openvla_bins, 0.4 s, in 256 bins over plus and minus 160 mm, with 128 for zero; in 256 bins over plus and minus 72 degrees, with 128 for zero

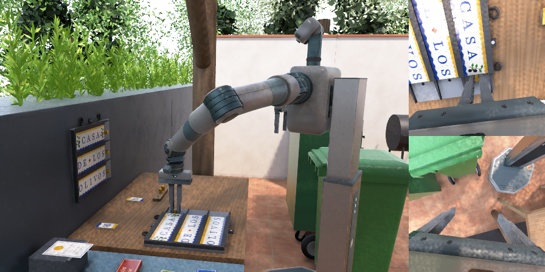R 480 -38 2079, -2 98 18, -56 14 -82, 128. L -117 301 1339, -1 98 18, -99 -4 14, 14. Base. Camera 1367, 1 -98 -18

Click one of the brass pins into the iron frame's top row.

128 128 128 128 128 128 255 128 126 128 128 128 128 0 128 128 128
